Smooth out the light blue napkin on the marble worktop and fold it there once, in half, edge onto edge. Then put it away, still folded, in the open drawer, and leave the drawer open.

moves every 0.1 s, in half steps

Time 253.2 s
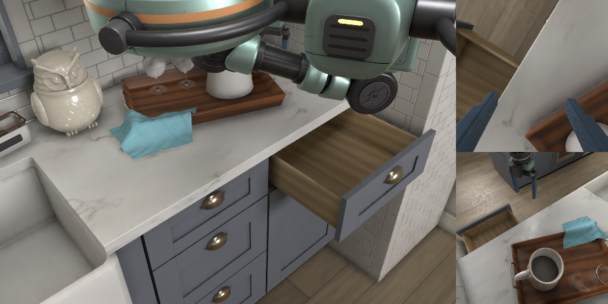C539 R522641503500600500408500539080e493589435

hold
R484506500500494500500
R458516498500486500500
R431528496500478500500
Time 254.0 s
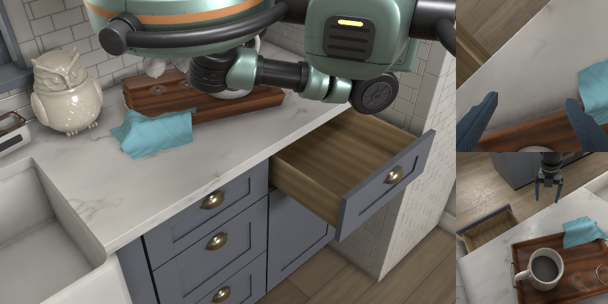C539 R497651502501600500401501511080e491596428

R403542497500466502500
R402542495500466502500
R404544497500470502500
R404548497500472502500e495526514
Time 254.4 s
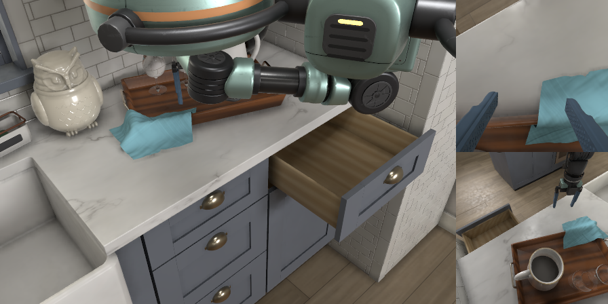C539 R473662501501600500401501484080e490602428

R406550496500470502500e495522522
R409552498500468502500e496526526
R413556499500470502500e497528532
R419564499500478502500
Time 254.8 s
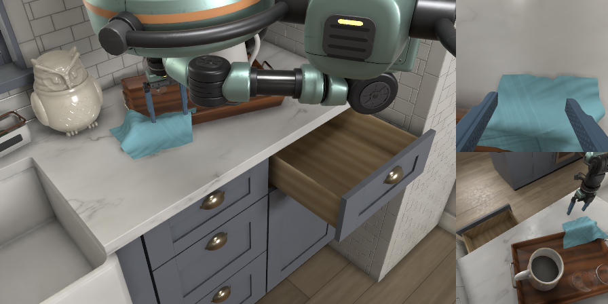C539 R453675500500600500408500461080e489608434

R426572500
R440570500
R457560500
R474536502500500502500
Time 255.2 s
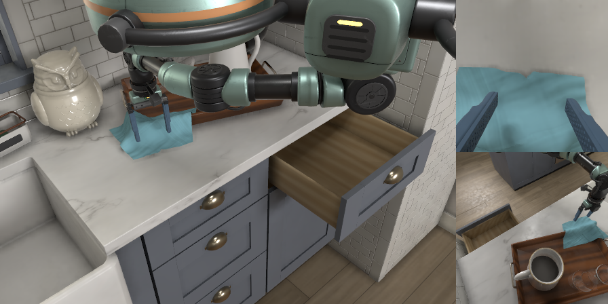C539 R441689500501600500409500459080e490617443

R490514502
hold
hold
R500502500
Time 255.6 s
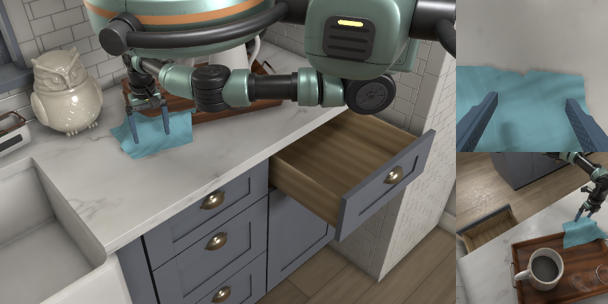C539 R440689500500600500409500459080e490618444

R500518498
R499536496
R499538496
R499532496500498500500
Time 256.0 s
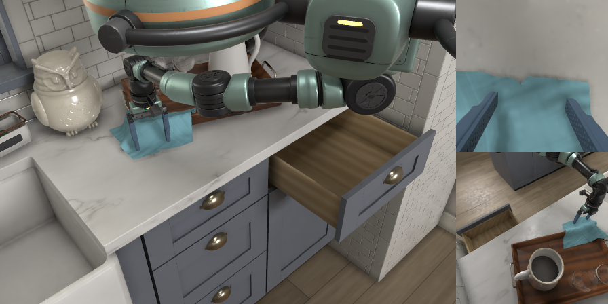C539 R440696499500600500409500459080e490621444

R499524496
R500516498
R500508500
hold
hold
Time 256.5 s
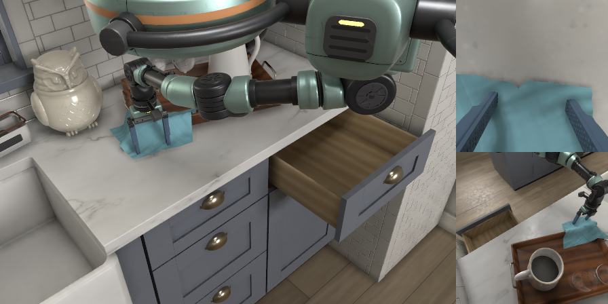C539 R440698499500600500409500458080e491623444

R505506480e497492472
R512504456
R516504440
R518504438
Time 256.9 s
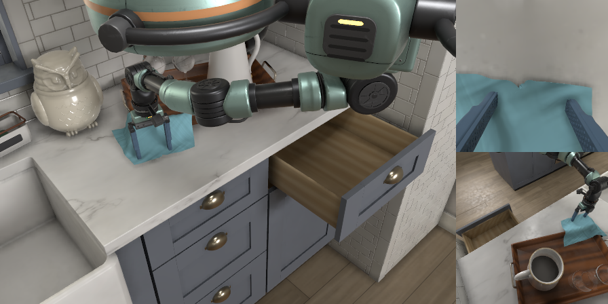C539 R442698491500600500409500458080e490621434

R515504437
R513504435
R510504434500498498500
R508504432500496498500e510492442
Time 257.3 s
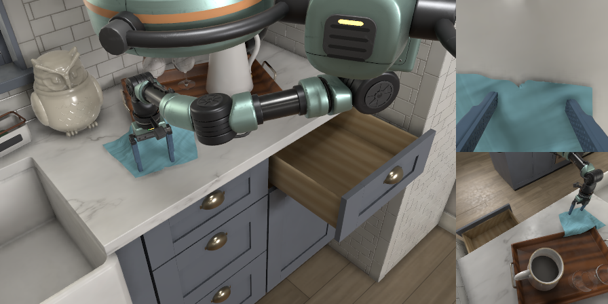C539 R445698480500600500409500458080e491621419

R506504433498494500500
R504504433498494500500
R502504434500494498500
R502504434500494498500
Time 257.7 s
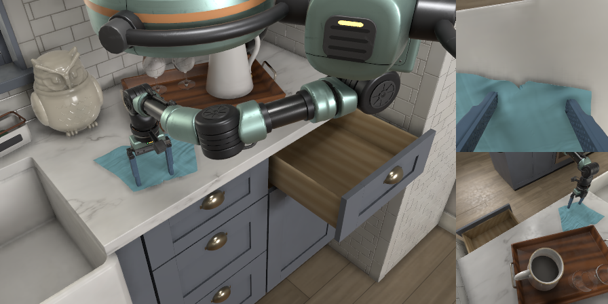C539 R446698464500600501411500454080e494620408

R502504440498494500500
R502500450498494500500
R501484469
R498466490500498498466
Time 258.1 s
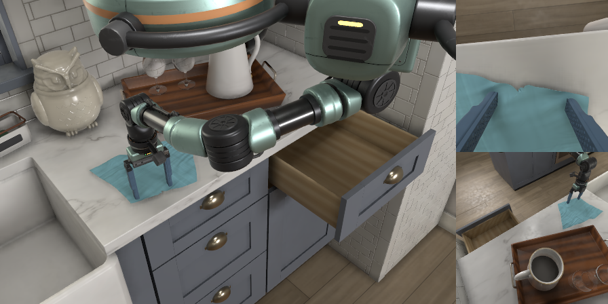C539 R446697454499600500413500451080e498619400

R484460504500494498500e493476512
R470466512500488500500e486478526
R447474519500478500500e480488546
R430480525500470500500e471498573
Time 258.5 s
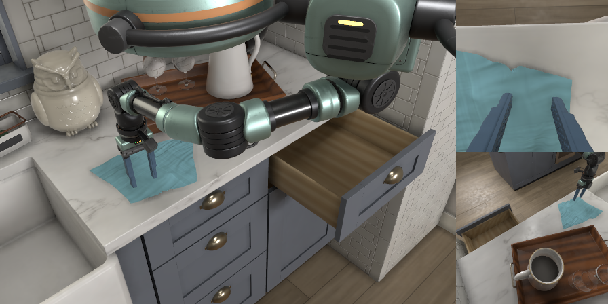C539 R439690456500600500418500442046e495615406

R421484530500468500500e471500592
R422488527500468500500
R436490524499472502500
R455492517499480502500
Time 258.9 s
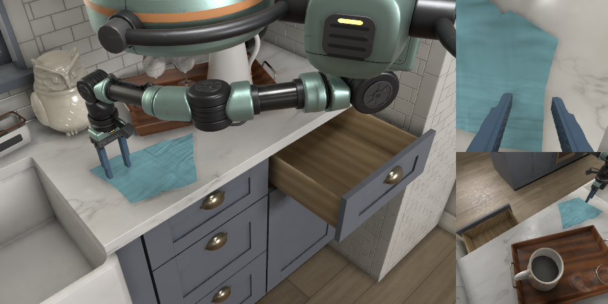C539 R423687462501600500434501425046e490616428

R475496508
R492498502
hold
hold
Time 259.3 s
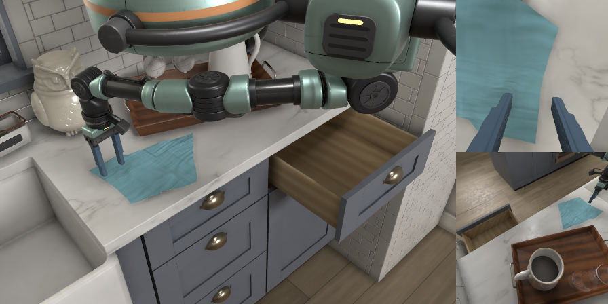C539 R420686463500600500437500422046e489616434

R499518506500502500500
R501534512500506500500
R504540516500508500500
R503540514500508500500
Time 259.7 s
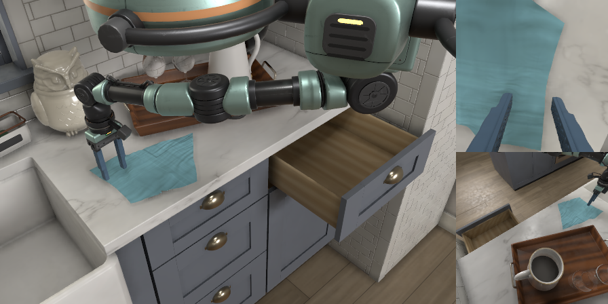C539 R420691464500600500435500424046e489619436

R503536512500506500500
R502528508500504500500
R501520504
R500514502500502500485
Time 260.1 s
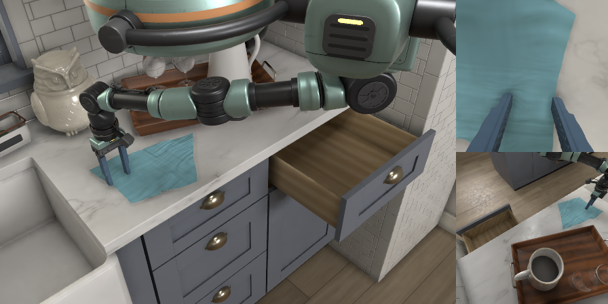C539 R421698467500600500432500427046e490623440

R500506502
R505504505500500500490
R506504507500500500490
R508504506500500500490
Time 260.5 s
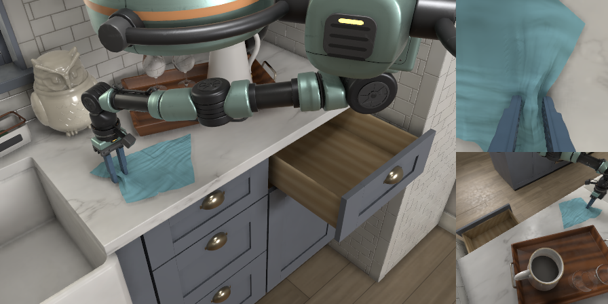C539 R422698468500600500431500427023e490623439

R508504506500500500490
R508504506500500500490
R505504505500500500494
R505504505
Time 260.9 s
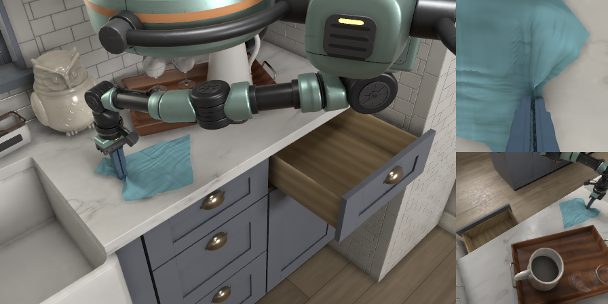C539 R423698469500600500431500428002e490623436

R505504503
R505502505
R508488506497506503500
R512472505493514506500e498472467
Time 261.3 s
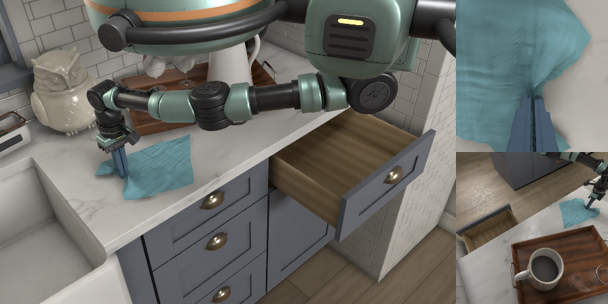C539 R424698470499600499430498429002e490622434

R516460506492520510500
R523458511491524513500
R531464515487524515500
R538474520486524518500
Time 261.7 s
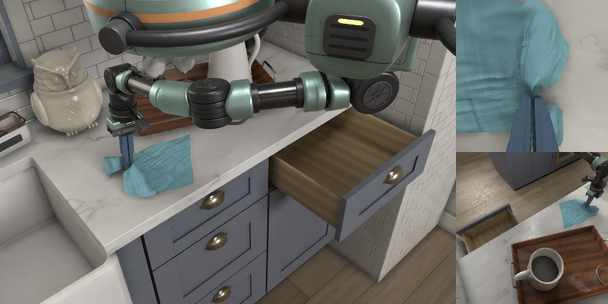C539 R428690472490599493421488440002e490614425

R545484522486524520500
R546490522487524522500
R546494522487522524500
R547498523489522523500e502476493
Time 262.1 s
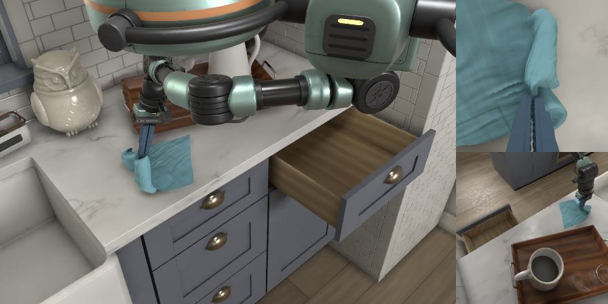C539 R439686477469594486415466460002e491609420

R545504524489522523500e500482502
R543508522491522523500e499488506
R537512518494520518500
R528512514495516514500
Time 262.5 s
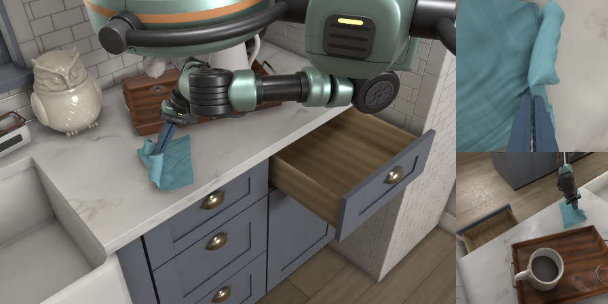C539 R448688482451586487417449476002e491606421

R515506509
hold
hold
hold
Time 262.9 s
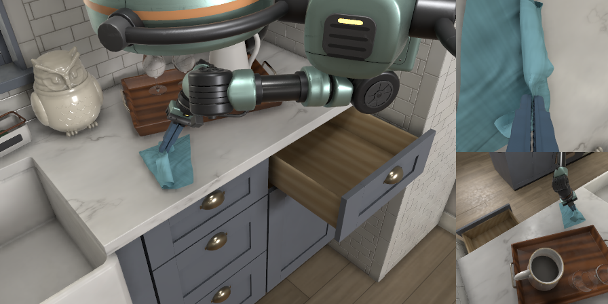C539 R450689483448585487418447480002e490606421

hold
hold
hold
hold
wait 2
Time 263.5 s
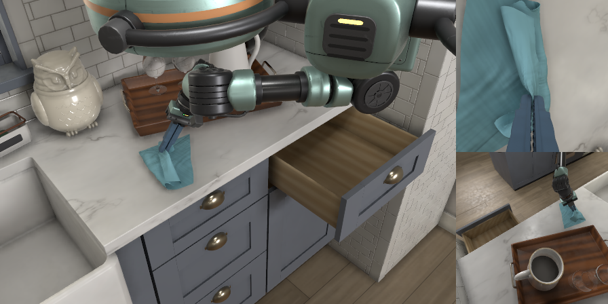C539 R450689483448585487418447480002e490606421

R504504501501508504500
R509508502501514506500
R511512501501516506500
R511516503499516506500
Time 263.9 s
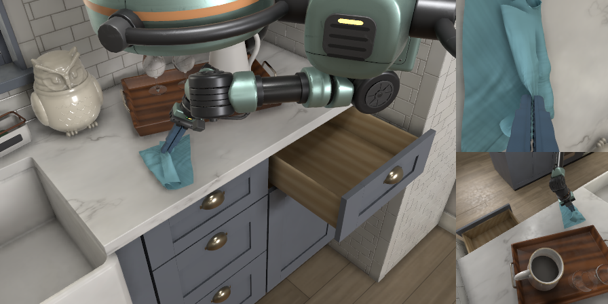C539 R452690483445583493418444486002e491607419

R509522504499514504500
R507528502496510501518
R504516501
R504502501
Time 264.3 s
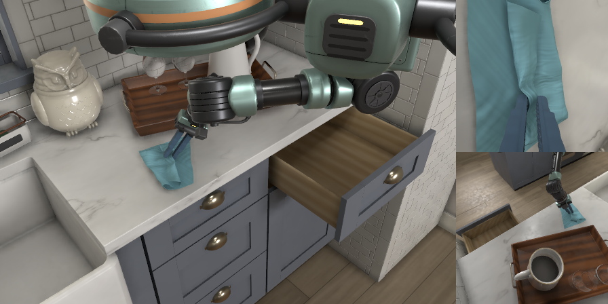C539 R453695484443582495418443493017e491609419

R519494502
R537494501
R542492502
R536486504501498496500
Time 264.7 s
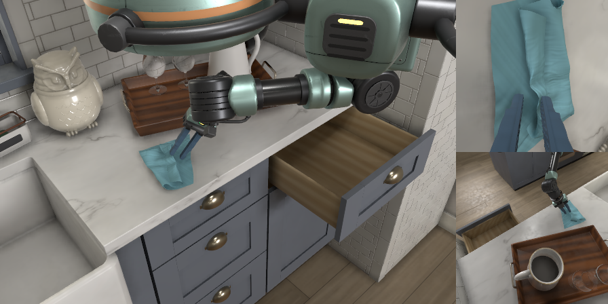C539 R459694484443582495418443493020e491609419

R521476503505492486500e502478493
R502470500507488478530
R483468498508486473500
R470470497509486471500
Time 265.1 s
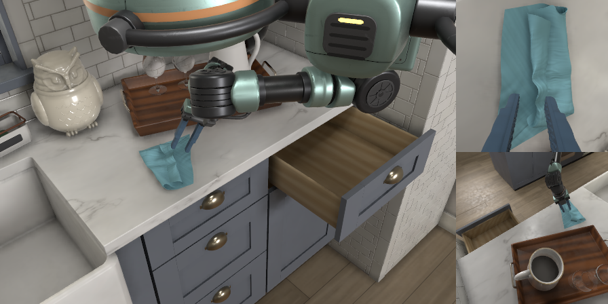C539 R461687484456590495412455484037e492604416

R465478498509484471500
R463488499507482471500
R461496499505482472500
R456498498506482474500
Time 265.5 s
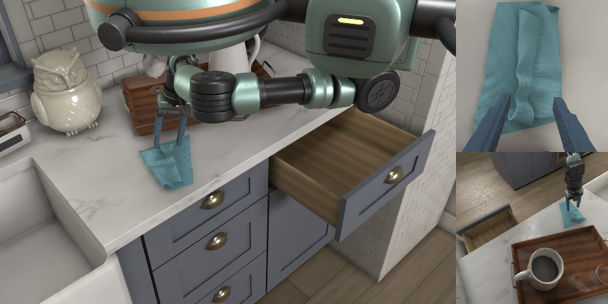C539 R454684484475597496407475472050e491606417

R454500499506482474500
R456500498506482474500
R465500498505484480500
R473500498503488487500
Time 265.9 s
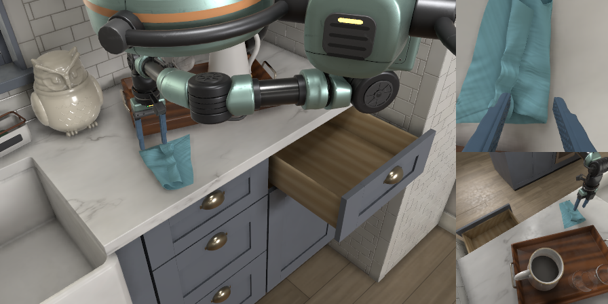C539 R443684484497600499410497457050e490611424

R485500499502494493500
hold
hold
R516508496500510498520
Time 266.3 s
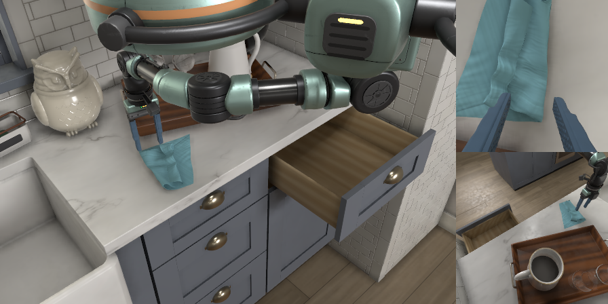C539 R442684484500600500411500455050e490612426

R534518496501522496500e501502479
R548526494502528493500e503504472
R552530495502530491500
R543534498502524493500
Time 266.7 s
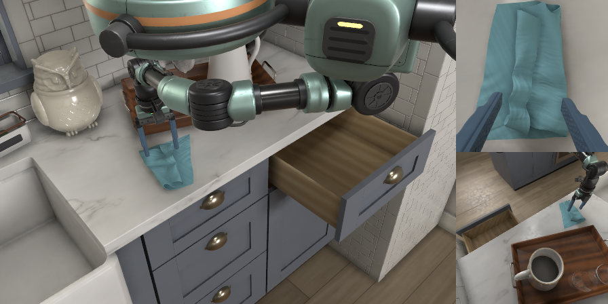C539 R450688483504600501405504470070e490613421

R529538499501516496500
R516536498
R510528500
R511516501
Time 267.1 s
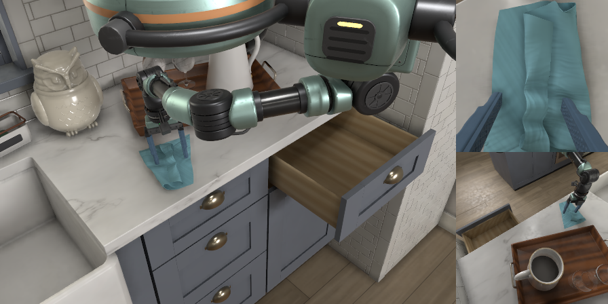C539 R456697482507600501402507480070e491618419

R516504504
R526500506
R535498508
R539498507
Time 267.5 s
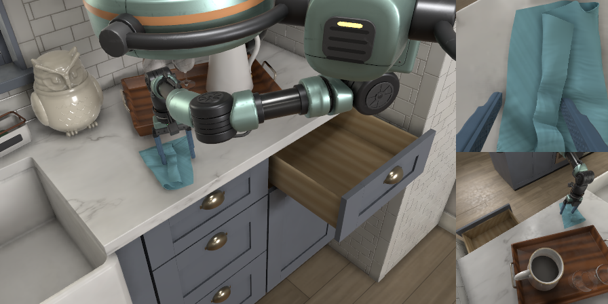C539 R461697484507600501402507480070e491618418

R541496506
R543496508e502492491
R546492509e502488491
R544482510e502488491
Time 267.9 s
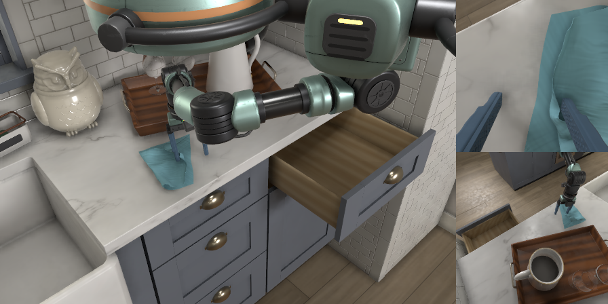C539 R469696485507600501402507480070e492616415

R535470508500500500480e498482490
R505456503500496500500e501474494
R472450497500490500500
R434462490499484502500
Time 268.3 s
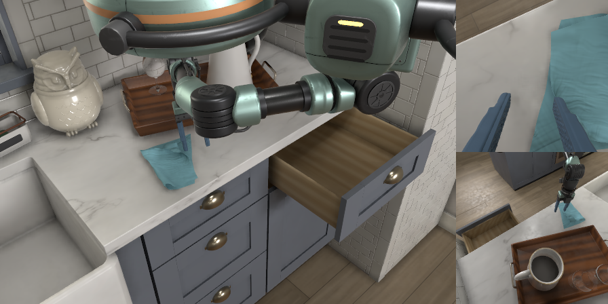C539 R472687486506600501403506477050e492611414

R404482487497476505500
R393492485499474506500e491498531
R395496485498474507500e494500532
R414496486498478507500e494502532
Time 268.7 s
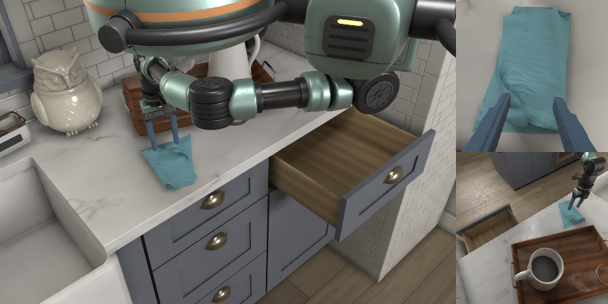C539 R453684483503600501408503461050e490611420

R438498491499486504500e495502528
R466500494
R487500497500498502500
R498500500
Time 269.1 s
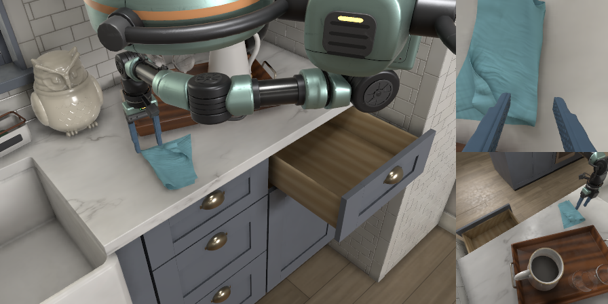C539 R441684481500600500412501453050e490611424

hold
hold
hold
R522508513501496498520
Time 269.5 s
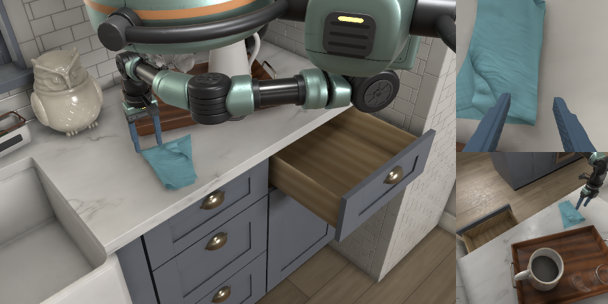C539 R441684481500600500412500453050e490611424

R545518530503492495500
R562526544502488493500
R570532549502486493500e501512504
R555536540503490495500
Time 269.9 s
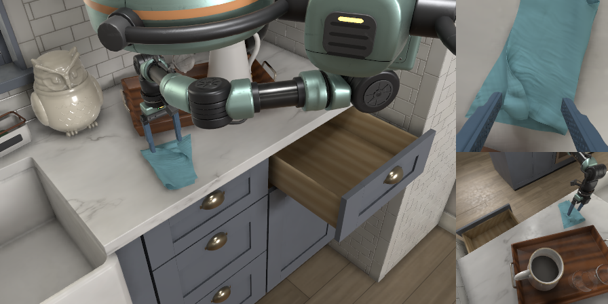C539 R454689490504600502416505446070e490614424

R533538525503494495500
R517534512
R508526506
R506512509
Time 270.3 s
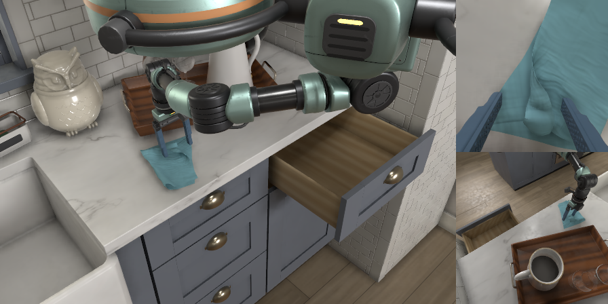C539 R459696494506600504418507443070e490618426

R512504514
R517500520
R521498526
R523498527
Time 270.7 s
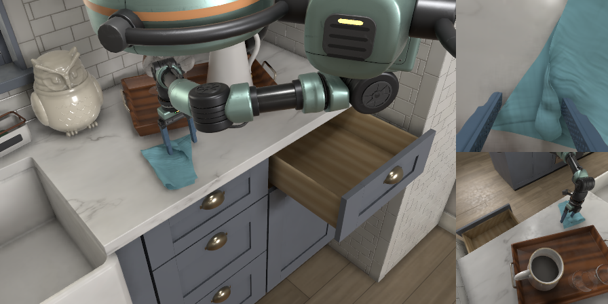C539 R462697498506600504418507444070e490619428

R526498529e499492515
R526496531
R527496533
R531496534
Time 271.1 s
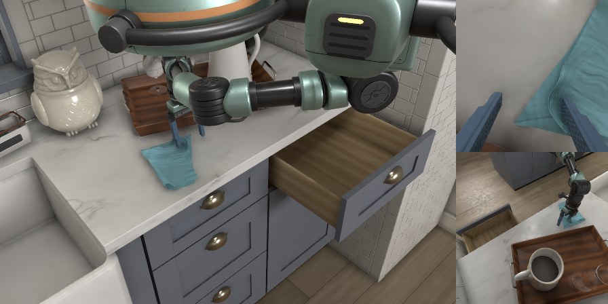C539 R467696504506600504418507443070e489618433

R531494534
R527484533
R521472526500500500480
R503458505
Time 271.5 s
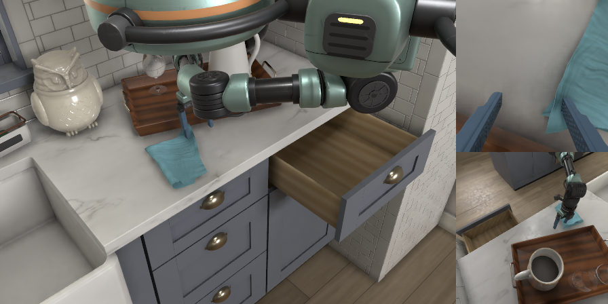C539 R473693511506600504418507443070e489617437

R479452481500502502500e497468486
R452464456499506502500e499470471
R433484436497508503500
R425492430497506505500
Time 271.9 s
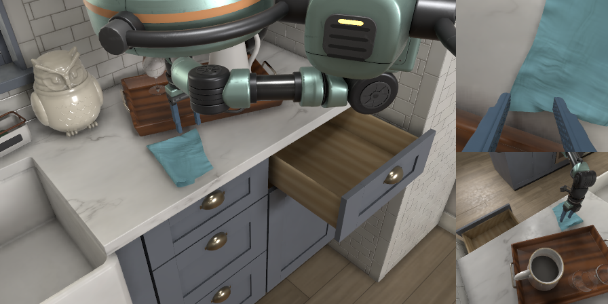C539 R465685503504600502416505446050e489612432

R425496428497506505500
R425496428497506505500
R429498431499506504500
R443498444499506502500e500494484
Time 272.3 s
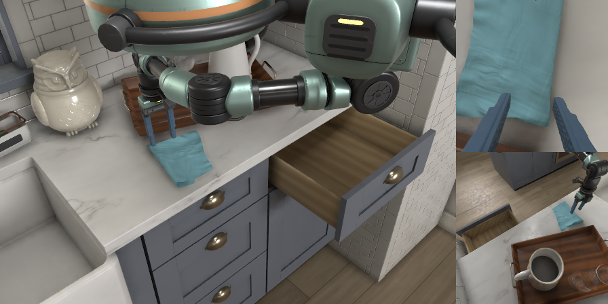C539 R450684489501600501414502450050e490612424

R457498461e501492494
R477498481499502502500
R494500493
hold
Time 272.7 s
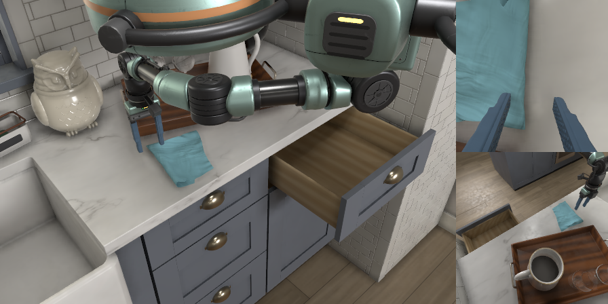C539 R443684482500600500412500452050e490611423

hold
R524512496500496500462
R550524492500494500500
R559532490500492500500
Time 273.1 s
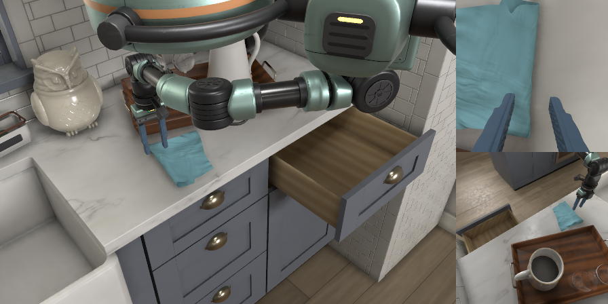C539 R446686481500600500413500450040e491612419

R557534490500492500500e508506465
R539532492
R520528497500498498500
R508530500
